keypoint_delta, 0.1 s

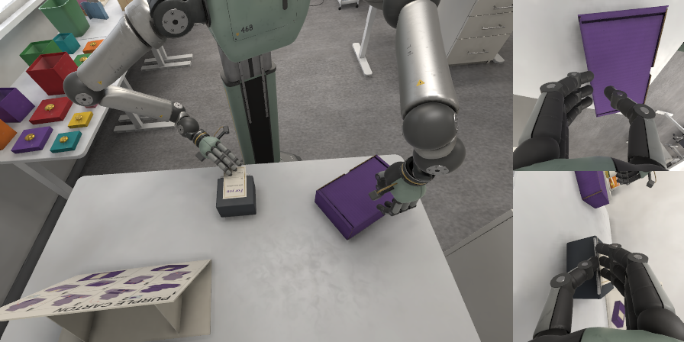R -156 680 501, 70 21 -68, -1 -95 -31, 0, tips 0 -7 145, 23 5 145, 0 8 147, -23 8 147. L 270 616 326, -6 98 17, -33 -18 93, 16, tips 0 18 145, 23 -16 147, 0 -16 146, -23 -16 146. Base. Camera 1566, -9 81 58, 99 11 0

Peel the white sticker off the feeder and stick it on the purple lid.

R499482507500497499500497500t500507497i500500500m500493497r500496498 L500500500499499504502501496t500499500i500500500m500500500r500500500 B500500500
